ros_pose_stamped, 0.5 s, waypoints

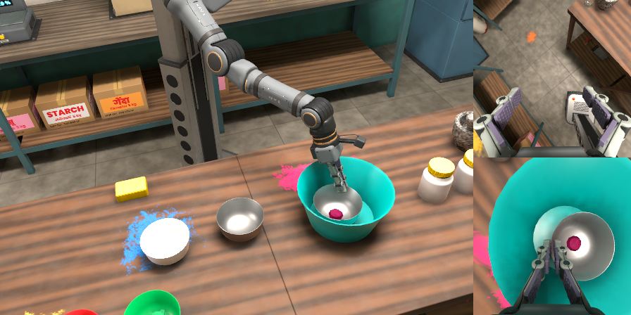R 697 -363 73, 40 -7 -91, 11 -99 13, 6. L 389 329 472, 39 14 -91, 11 -99 -11, 106. Camera 911 -1159 913, -43 61 -67, 85 52 -8
right_pose: {position: {x: 0.6972, y: -0.3628, z: 0.0728}, orientation: {x: 0.976, y: 0.065, z: 0.203, w: 0.051}}
right_gripper: {position: 0.0056}
left_pose: {position: {x: 0.3891, y: 0.3286, z: 0.4717}, orientation: {x: -0.976, y: -0.044, z: -0.205, w: 0.065}}
left_gripper: {position: 0.1060}

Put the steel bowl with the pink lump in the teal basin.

right_pose: {position: {x: 0.6972, y: -0.3629, z: 0.0648}, orientation: {x: 0.976, y: 0.062, z: 0.202, w: 0.054}}
right_gripper: {position: 0.0300}
left_pose: {position: {x: 0.3885, y: 0.3291, z: 0.4716}, orientation: {x: -0.976, y: -0.044, z: -0.205, w: 0.065}}
